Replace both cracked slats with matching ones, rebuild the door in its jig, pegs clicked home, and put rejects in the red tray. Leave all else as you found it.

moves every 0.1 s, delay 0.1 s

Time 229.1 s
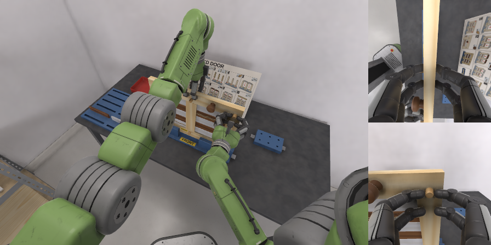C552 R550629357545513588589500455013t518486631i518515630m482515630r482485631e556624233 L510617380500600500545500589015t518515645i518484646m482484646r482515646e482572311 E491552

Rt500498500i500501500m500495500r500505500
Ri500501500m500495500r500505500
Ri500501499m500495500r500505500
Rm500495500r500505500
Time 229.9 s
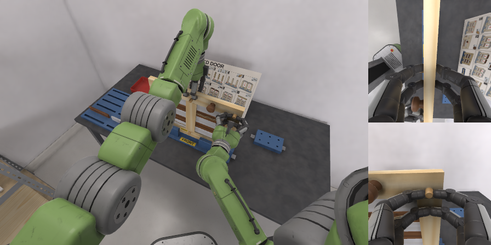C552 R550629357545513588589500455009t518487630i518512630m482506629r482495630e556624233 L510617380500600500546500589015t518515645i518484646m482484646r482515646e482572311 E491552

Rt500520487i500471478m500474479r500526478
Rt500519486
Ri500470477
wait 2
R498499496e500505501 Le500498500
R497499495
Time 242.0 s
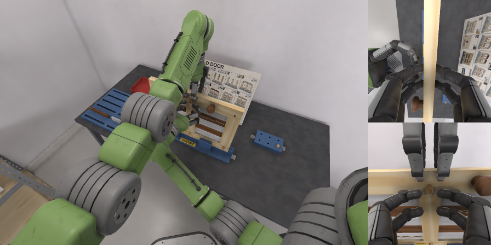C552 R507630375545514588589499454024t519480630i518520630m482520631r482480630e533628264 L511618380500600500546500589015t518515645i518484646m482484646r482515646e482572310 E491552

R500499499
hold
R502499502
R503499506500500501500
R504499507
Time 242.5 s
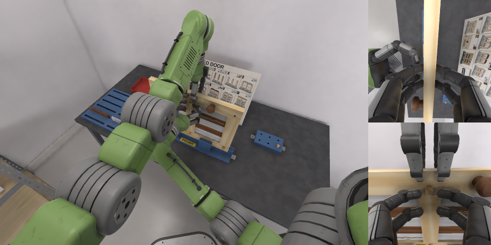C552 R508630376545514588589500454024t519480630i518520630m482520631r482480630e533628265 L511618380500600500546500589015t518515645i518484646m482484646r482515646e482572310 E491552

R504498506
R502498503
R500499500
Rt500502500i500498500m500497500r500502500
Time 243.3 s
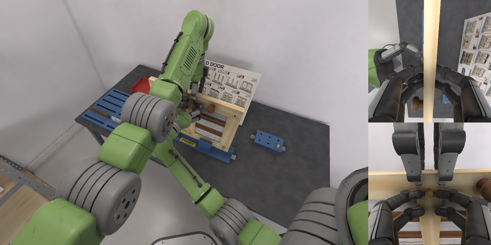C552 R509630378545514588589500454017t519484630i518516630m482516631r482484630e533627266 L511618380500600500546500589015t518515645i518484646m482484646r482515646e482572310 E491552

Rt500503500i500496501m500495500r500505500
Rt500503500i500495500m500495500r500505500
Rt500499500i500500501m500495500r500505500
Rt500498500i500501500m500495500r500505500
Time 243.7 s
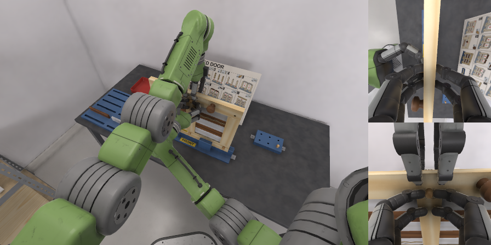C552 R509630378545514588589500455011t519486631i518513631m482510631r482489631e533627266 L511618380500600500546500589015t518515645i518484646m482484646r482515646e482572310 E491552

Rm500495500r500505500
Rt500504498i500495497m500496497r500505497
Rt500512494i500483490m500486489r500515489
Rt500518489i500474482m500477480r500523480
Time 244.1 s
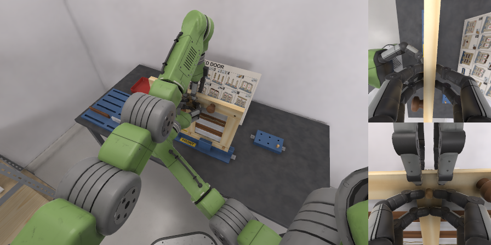C552 R509630378545514588589500454010t519486630i518513630m482506630r482493630e533628266 L511618380500600500546500589015t518515645i518484646m482484646r482515646e482572310 E491552

Rt500519487i500473479m500475478r500525478
Rt500519487i500472479m500475480r500525479
Ri500471479
hold
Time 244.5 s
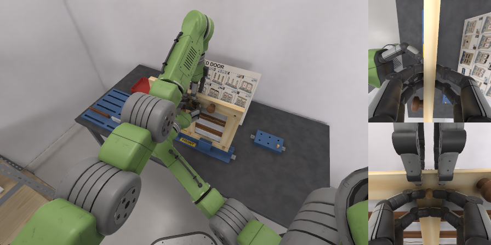C552 R509630378545514588589500454008t519488630i518512630m482505628r482494629e533627266 L511618380500600500545500589015t518515645i518484646m482484646r482515646e482572310 E491552

Ri500471478
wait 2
R499499498
R498499496
R497499494
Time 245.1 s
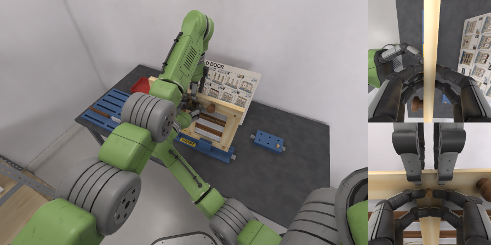C552 R509630378545514588589500454008t520487630i518512630m482505628r482494629e533627266 L511618380500600500545500589015t518515645i518484646m482484646r482515646e482572310 E491552

R496499492
R494499489
R492499486
R491499484t498519485i501471475
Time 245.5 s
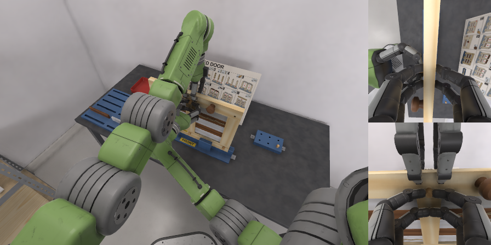C552 R508630376545515588589500454008t520487631i518511632m482505628r482494629e533628265 L510618380499600499545501589015t518515645i518484646m482484646r482515646e482572310 E491552

R491499482
R491499480t499518487i501473477m500477481r500524481
R491499476500502500500t502515491i501478484m500481487r500519487
R499504469498506503500i501478484m500481486r500520486
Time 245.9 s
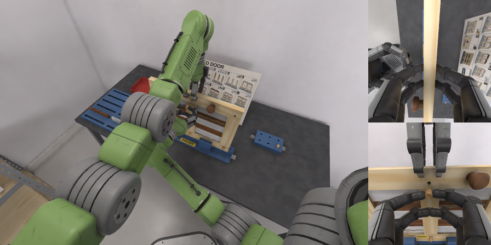C552 R504630369545514588589500455008t516487630i518511631m482505628r482494629e533628262 L511618380500600500546500589015t518515645i518484646m482484646r482515646e482572310 E491552

R510509465496510505500t501517489i500475481m500478484r500522483
R522512468495514506500t500519486i500473477m500476480r500524480
R530513474494516507500t500519485i500472476m500475479r500525479
R533514477493517508500
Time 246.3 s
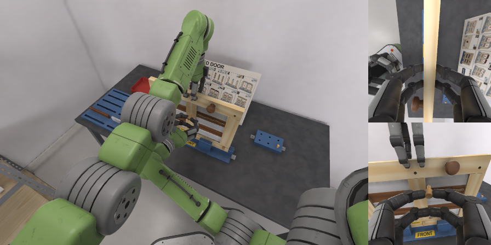C552 R508633356554522581583503444008t518488631i518511631m482505629r482494629e536628259 L511618380500600500546500589015t518515645i518484646m482484646r482515646e482572310 E491552

R534514477493518508500
R535514477493518508500
R535514477493517508500
R536514479493517509500
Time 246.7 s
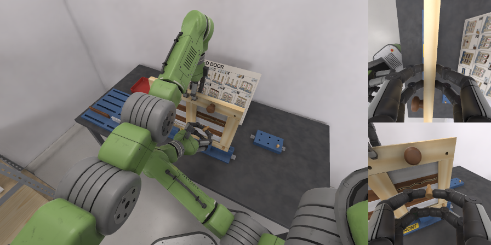C552 R523640346568536564567506426008t520488631i518512631m482504629r482494629e539627257 L510618380500600500546500589015t518515645i518484646m482484646r482515646e482572310 E491552

R537515480493517509500
R539515481493516510500
R541515483493515510500
R543516486493514511500e510495492 Le500500501
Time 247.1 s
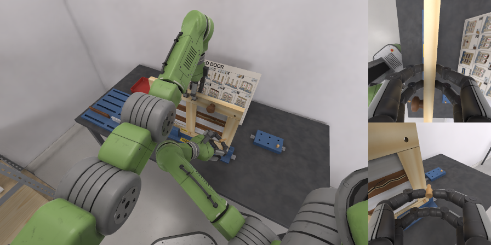C552 R539647338574551544548506412008t520488631i518512631m482504629r482494629e544626254 L510618380500600500546500589015t518515645i518484646m482484646r482515646e482572310 E491552

R544516488493514512500
R546516492493513514500
R547516496494511515500
R550516502495508516500
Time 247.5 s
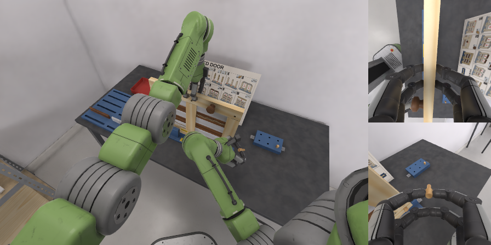C552 R557655333570568523529503404008t520488631i518512631m482504629r482494629e548625250 L510618380500600500546500589015t518515645i518484646m482484646r482515646e482573311 E491552

R550516508496506517500
R547515514497505517500
R544515518497504517500t498519486i501471476
R540514522498503518500i501471476
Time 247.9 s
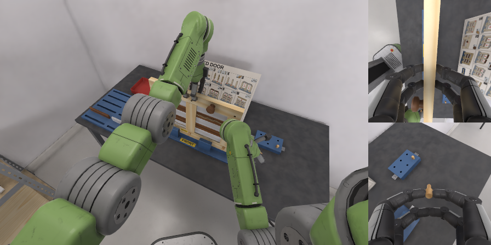C552 R578663336553584511518502402008t520488631i518512631m482504629r482494629e548628254 L510618380500600500546500589015t518515645i518484646m482484646r482515646e482573311 E491552

R536514525498502518500i501471476
R533514528498502518500t501519486i501472477
R530514530498502519500i501472477
R527513531498502519500
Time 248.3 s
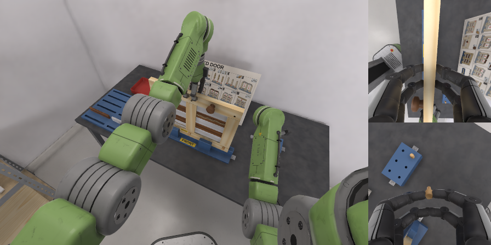C552 R593670346529596505513501401007t517488630i518511630m482504629r482494629e554626270 L510618380500600500546500589015t518515645i518484646m482484646r482515646e482574310 E491552

R525512533498501518500
R523512535499501518500
R521513534499501517500
R516519527499501514500
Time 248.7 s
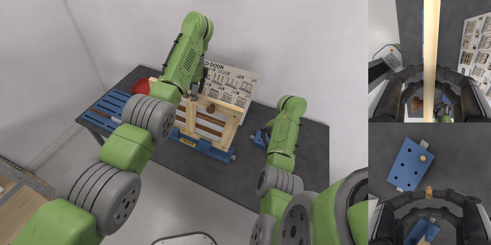C552 R603677360501600500510500401007t517488631i518511631m482504629r482494629e568619290 L510618380500600500546500589015t518515645i518484646m482484646r482515646e482574310 E491552

R510524518500501510500
R504523509
R500517502502500501500
R498509499
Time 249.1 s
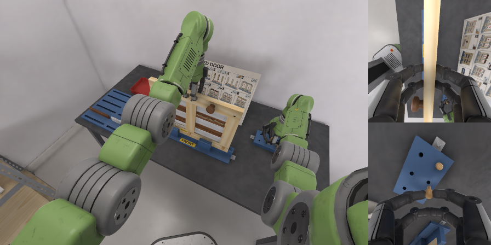C552 R607686368485599497509499400008t517488631i518511631m482504629r482494629e578612303 L510618380500600500546500589015t518515645i518484646m482484646r482515646e481574310 E491552

R498502499
hold
hold
hold
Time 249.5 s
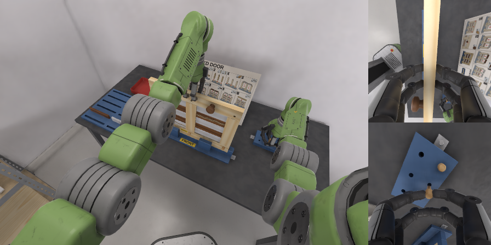C552 R607689369486599499509500400008t517488631i518511631m482504629r482494629e578613303 L510618380500600500546500589015t518515645i518484646m482484646r482515646e481574310 E491552

hold
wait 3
R499500498
R499503497
R499507497500499499500
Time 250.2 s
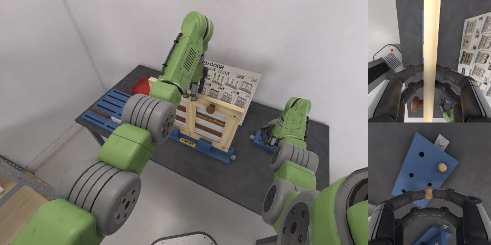C552 R607689369486599499509500400008t517488631i518511631m482504629r482494629e578614303 L510618380500600500546500589015t518515645i518484646m482484646r482515646e481574310 E491552

R499510498
R499511499500500500500
R499510499t501515489i500477483m500480485r500520485
R500506498t501505497i500491496m500492496r500508496
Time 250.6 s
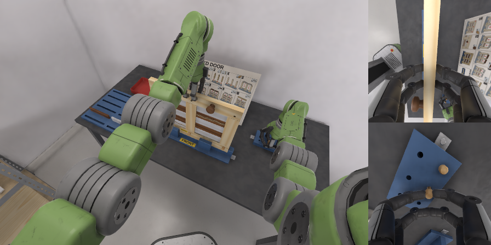C552 R607694368486599498510500400008t517488631i518511631m482504629r482494629e579614303 L510618380500600500546500589015t518515645i518484646m482484646r482515646e481574310 E491552

Rt500499500i500500501m500500501r500500501
Rt500499500i500501500m500501500r500499500
Rt500498499i500502499m500502499r500499499
Rt500498500i500502500m500502499r500498499
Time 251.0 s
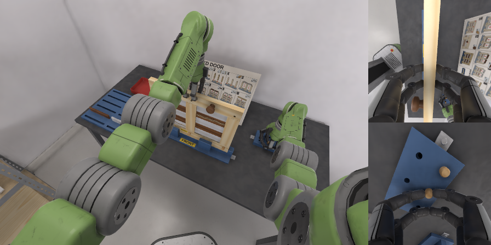C552 R607696368486599498510500400011t518486631i518513632m482506630r482493630e579614304 L510618380500600500546500589015t518515645i518484646m482484646r482515646e481574310 E491552

Rt500495500i500505499m500507499r500493499
Rt500492500i500508500m500512501r500489501
Rt500494500i500506500r500490501
Rt501497500i500503500m500508502
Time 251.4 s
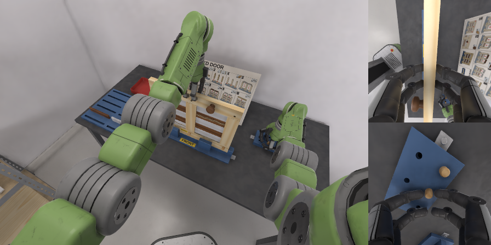C552 R607696368486599498510500400020t518481631i518517631m482512629r482487629e579614304 L510618380500600500546500589015t518515645i518484646m482484646r482515646e481573310 E491552

Rt501500500
hold
Rt500502500m500501500r500499500
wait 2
R499489498
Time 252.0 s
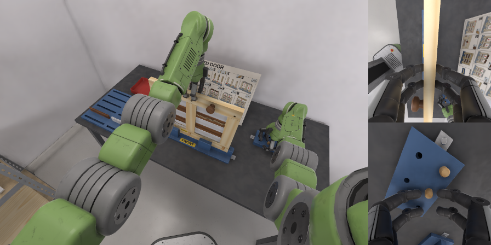C552 R607696368486599498510500400025t519479631i518520631m482520631r482480630e579614304 L510618380500600500546500589015t518515645i518484646m482484646r482515646e481574310 E491552

R498478498
R497467494500500497500
R495461487500501494500
R490463477501502489500
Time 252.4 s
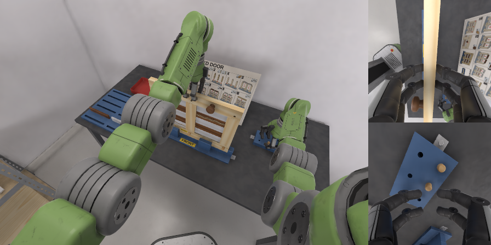C552 R607688368488599499509500400024t518480631i518520631m482520631r482480630e577615301 L510618380500600500546500589015t518515645i518484646m482484646r482515646e481573310 E491552

R486469469501502484500
R483474465501502482500
R482475466501502482500
R480477467500502482500
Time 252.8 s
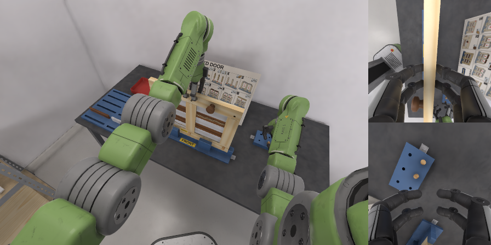C552 R603674357509600502507502400024t518480631i518520631m482520631r482480630e565622285 L510618380500600500546500589015t518515645i518484646m482484646r482515646e481573310 E491552

R477479468500502481500
R474481469501501481500
R471482470501500481500
R467484471501499481500
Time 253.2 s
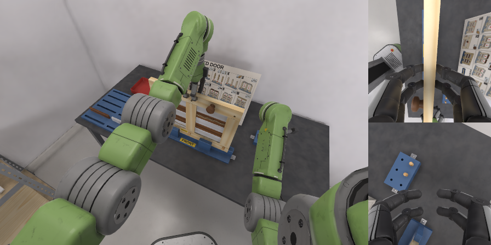C552 R594665344535594505505503400024t518480631i518520631m482520631r482480630e553626268 L510618380500600500546501589015t518515645i518484646m482484646r482515646e482573310 E491552

R463486474501498481500
R457490477501497481500
R451493481501496481500
R447494486502494482500
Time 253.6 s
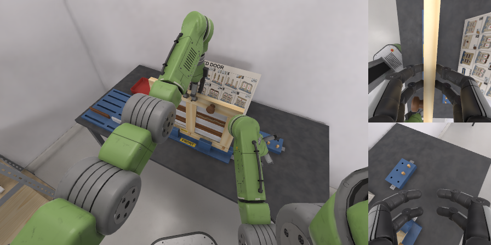C552 R580659333559581508509504400024t518480631i518520631m482520631r482480630e548627253 L510618380500600500545500589015t518515645i518484646m482484646r482515646e482573311 E491552

R445494492502493484500
R444494499503492486500
R443492505503491487500
R445491511503489488500
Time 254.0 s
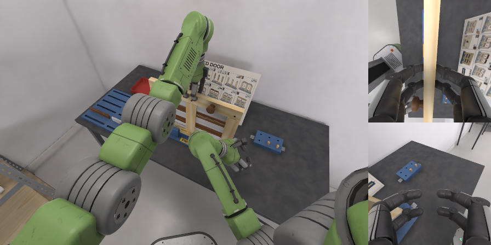C552 R558656330575564518520505402024t518480631i518520631m482520631r482480630e547625251 L510618380500600500545500589015t518515645i518484646m482484646r482515646e482573311 E491552

R447490515503489490500
R448489518504488491500
R449488521504488492500
R451487524504487493500
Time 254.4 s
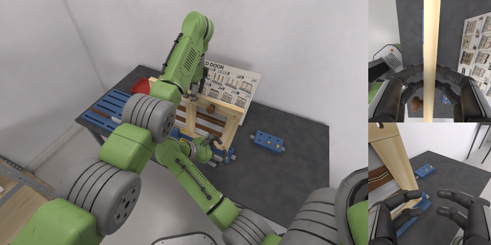C552 R536651337580550533536505407024t518480631i518520631m482520631r482480630e538623259 L510618380500600500546500589015t518515645i518484646m482484646r482515646e482573310 E491552

R452487527504487494500
R453487527504487495500
R453487528504486495500
R453487528504486495500
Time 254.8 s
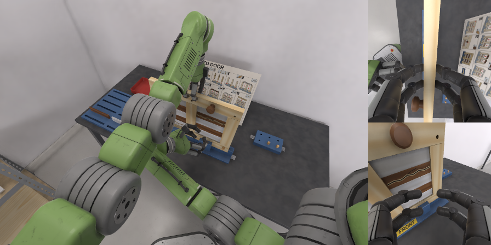C552 R516646348577540549551506414024t518480631i518520631m482520631r482480630e526622267 L511618380500600500546500589015t518515645i518484646m482484646r482515646e482573310 E491552

R454487528504486495500
R454486528504486495500
R454486528504486495500
R453487528504486495500
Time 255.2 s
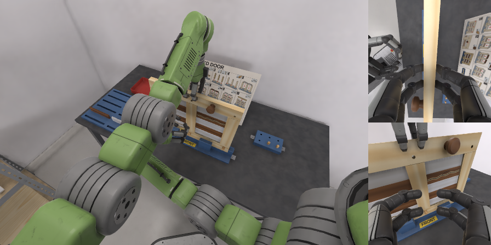C552 R497640361570531565567505426024t518480631i518520631m482520631r482480630e515620274 L511618380500600500546500589015t518515645i518484646m482484646r482515646e482573310 E491552

R454487528504486494500
R454487528504486494500
R455487528504485495500
R458487530504486495500
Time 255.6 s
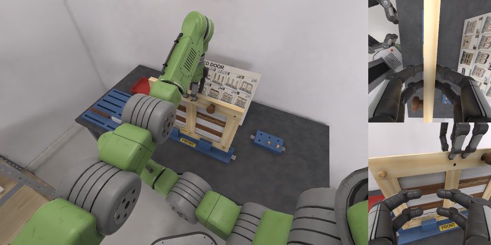C552 R478635374559521577579503439024t518480631i518520631m482520631r482480630e503615280 L511618380500600500546500589015t518515645i518484646m482484646r482515646e482573310 E491552

R465488531503487496500
R480492532502490497500
R497496531
R507498526
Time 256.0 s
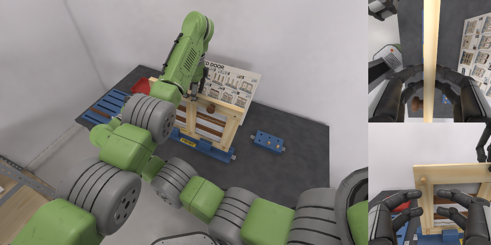C552 R464630387548514587588500452024t518480631i518520631m482520631r482480630e495608287 L511618380500600500546500589015t518515645i518484646m482484646r482515646e483573310 E491552

R508499519500498500500
R505500509
R502498502
hold
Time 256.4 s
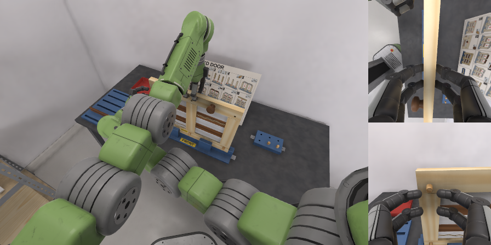C552 R466630395546514588589500454024t518480631i518520631m482520631r482480630e495605292 L511618380500600500546500589015t518515645i518484646m482484646r482515646e482573310 E491552

hold
hold
hold
R501500499
hold
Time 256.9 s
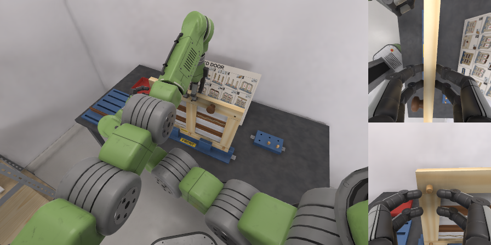C552 R466630396546514588589500454024t518480631i518520631m482520631r482480630e496606292 L511618380500600500546500589015t518515645i518484646m482484646r482515646e482573310 E491552

R502499498
hold
hold
hold
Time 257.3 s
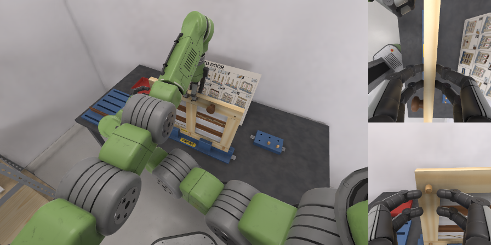C552 R466630396546514588589500454024t518480631i518520631m482520631r482480630e496606292 L511618380500600500546500589015t518515645i518484646m482484646r482515646e482573310 E491552

R502499502
R503499506
R504499508
R504499506501499501500
R503500503
